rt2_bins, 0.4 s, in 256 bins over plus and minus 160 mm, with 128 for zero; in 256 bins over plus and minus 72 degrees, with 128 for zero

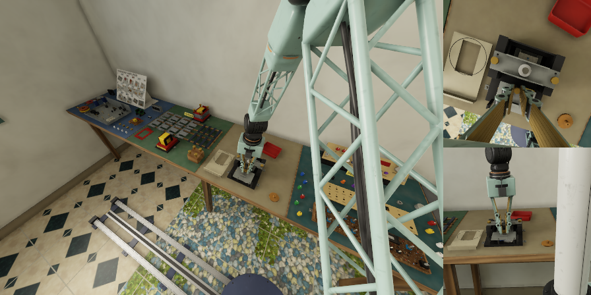R 578 370 60, 0 0 -100, 18 -98 0, 16. Camera 51 248 782, 61 33 -72, 48 -88 0

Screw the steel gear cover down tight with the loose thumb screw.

0 128 128 128 128 128 72 241
